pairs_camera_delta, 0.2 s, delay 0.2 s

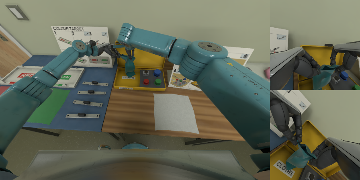R -25 -216 590, 6 49 87, 10 -87 49, 0, tips 15 35 124, 21 49 125, 4 52 125. L -108 -230 593, 82 39 43, -13 84 -52, 0, tips 13 -36 125, 21 -48 125, 4 -49 124. Base. Head 0 55. Camera 556, 0 -57 -82

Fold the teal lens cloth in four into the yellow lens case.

R: position x=-1 y=+45 z=+1 rotation rx=-5.9 ry=-3.6 rz=-1.6 grip=-1 thumb thumb_x=+0 thumb_y=+7 thumb_z=-2 index index_x=-1 index_y=-5 index_z=-2 middle middle_x=+0 middle_y=-1 middle_z=+0 | L: position x=-2 y=+48 z=+0 rotation rx=-2.6 ry=+0.5 rz=+8.0 thumb thumb_x=+3 thumb_y=-7 thumb_z=-2 index index_x=+0 index_y=+4 index_z=-1 | base forward=+0 left=+0 turn_left=+0.0 | head pan=+0.1 tilt=+0.0
